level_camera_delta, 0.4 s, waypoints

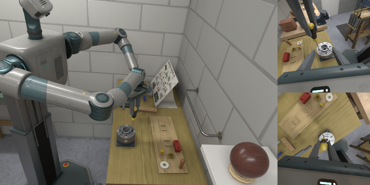R 41 794 1003, 0 100 0, -70 0 -72, 31. L 13 846 1095, -11 61 -78, -99 0 14, 75. Camera 1043, 5 54 84, 100 -8 0

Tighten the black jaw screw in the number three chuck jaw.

R500494500501472501490 L500500500
